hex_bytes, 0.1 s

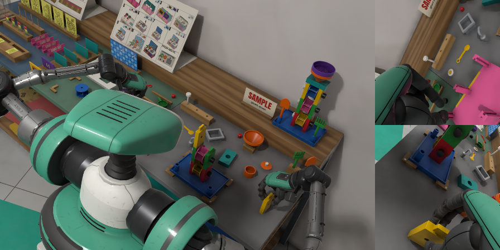R 379 1015 767, 0 100 -1, -73 1 69, 21, tips 15 28 125, 23 65 125, 7 64 125, -10 40 66, -21 39 59. L -107 881 1073, -11 97 24, -90 0 -44, 0, tips 15 -37 125, 16 -57 126, 6 -43 74, -10 -40 66, -22 -39 60. Base. Camera 1079, 7 67 73, 99 -10 0

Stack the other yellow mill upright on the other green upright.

800800800800800800DF58038168038007EB8008007E8800800800800800800800800800800800800800FFF800800800800800800800800800800800800800800800800800800
